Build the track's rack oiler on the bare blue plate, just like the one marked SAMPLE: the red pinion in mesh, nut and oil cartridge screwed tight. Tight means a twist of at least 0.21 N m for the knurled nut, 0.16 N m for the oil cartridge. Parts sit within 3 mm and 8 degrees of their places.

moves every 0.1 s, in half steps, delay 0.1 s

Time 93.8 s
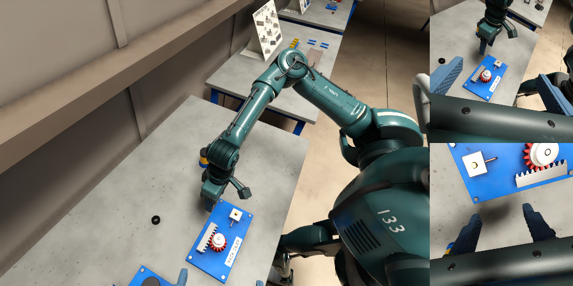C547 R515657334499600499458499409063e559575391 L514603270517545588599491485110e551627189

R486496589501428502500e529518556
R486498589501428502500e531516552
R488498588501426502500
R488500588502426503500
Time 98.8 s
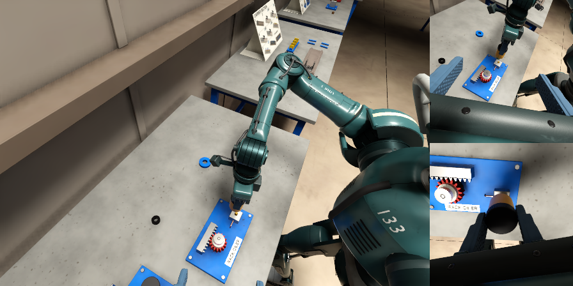C547 R532653330500600500513500599043e561582399 L514603270517545588599491485110e551627189

R502508496500492500500
R500500500
hold
hold
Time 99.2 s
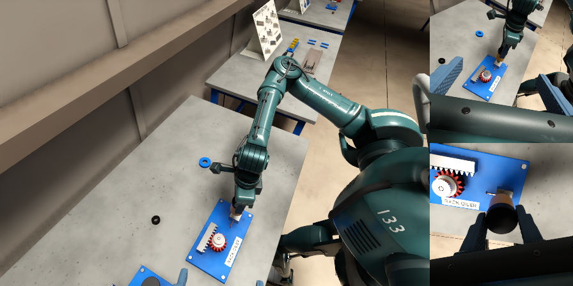C547 R533655329500600500506500600043e559584398 L515603270517545588599491485110e551627189

R502502503
R505504506
R506506508
R504508505
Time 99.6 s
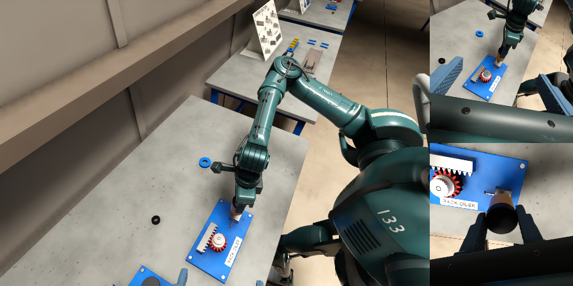C547 R534656330500600500506500600043e560585399 L514603270517545588599491485110e551627189

R503508500
R500508500
R500508500
R499508498
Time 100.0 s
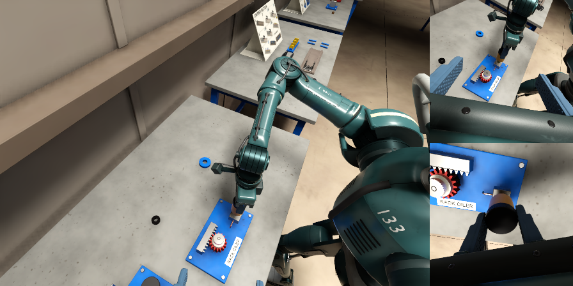C547 R534658330500600500506500600043e560585400 L514603270517545588599491485110e551627189

R500508500
R500506500
R501504504
hold
R500500500
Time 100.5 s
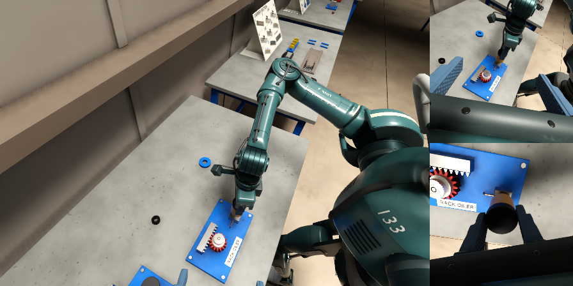C547 R534659330500600500506500600043e559586399 L515603270517545588599491485110e551627189

R500500503
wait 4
R501500504502546499500
R502502506500592497500
R502502506500612497500e503490500
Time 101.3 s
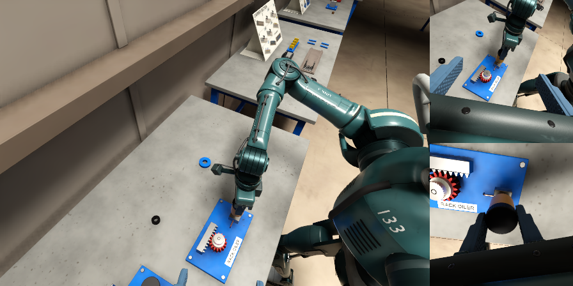C547 R534659330500600500518500598043e559586399 L515603270517545588599491485110e551627189

R502502506500614497500
R502502506500616497500e502484496
R504502505499614496500
R504502505499614496500e502484493
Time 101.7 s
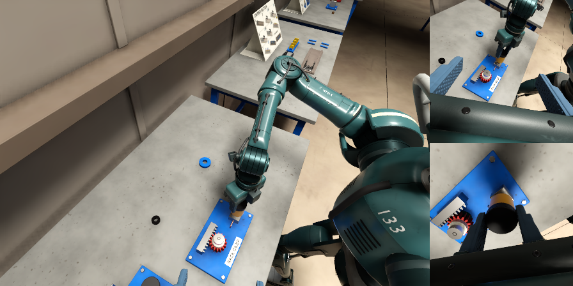C547 R534659330499600500584501554043e560584399 L514603270517545588599491485110e551627189

R504502505501616494500
R504502505501616494500
R504502505501614494500e502484496
R504502502499614493500
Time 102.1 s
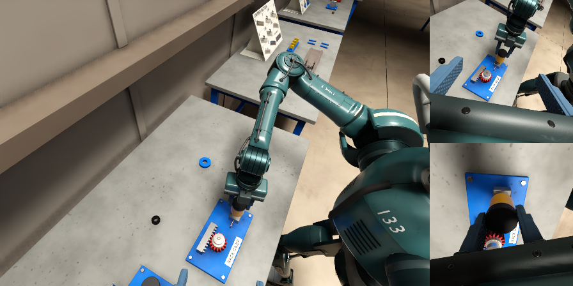C547 R534659330498600500596502474043e560581398 L515603269517545588599491485110e551627189

R504502502499614493500e501484492
R504502502498616494500
R504502502498616494500e502484493
R503500500496614495500
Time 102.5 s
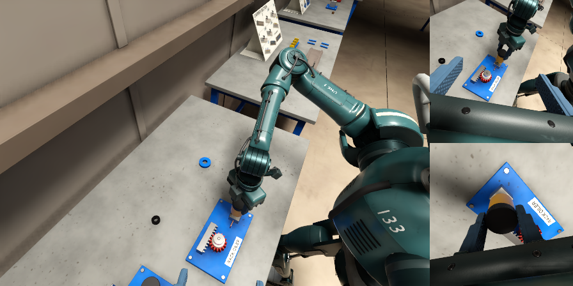C547 R534659330498600501545502411043e560577396 L514603270517545588599491485110e551627189

R503500500496614495500e504482492
R503500500496614495500
R502500499498616497500
R500500500496616498500e506478488
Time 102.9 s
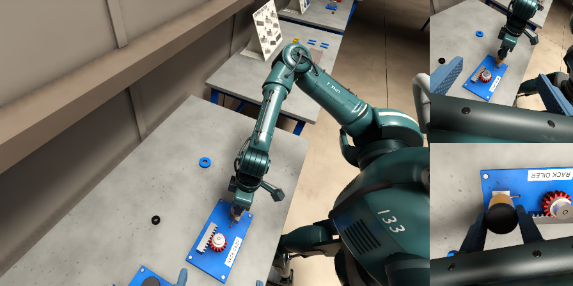C547 R534659330500600501465501406043e561572393 L514603270517545588599491485110e551627189

R500500500496614498500
R500500500499614498500
R500500500499606498500e506476485
R500500500499568498500
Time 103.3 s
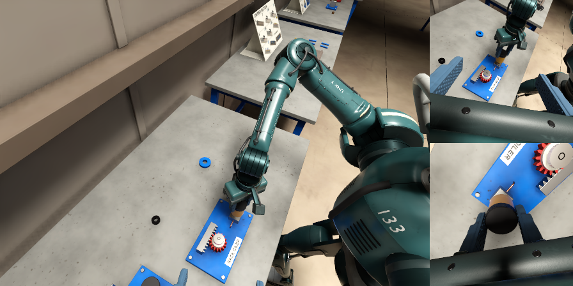C547 R534659330500600501407500464043e562568390 L515603270517545588599491485110e551627189

hold
hold
hold
R500500500499500498510
